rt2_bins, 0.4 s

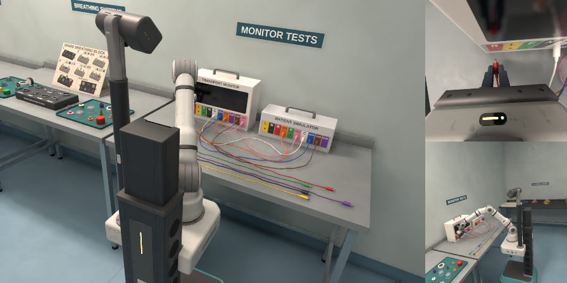R 681 307 883, 42 -1 -91, -1 -100 0, 11. Base. Camera -748 -417 1557, 82 32 -47, 40 -91 7

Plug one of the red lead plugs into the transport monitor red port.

0 131 127 126 128 128 126 255 128 128 128
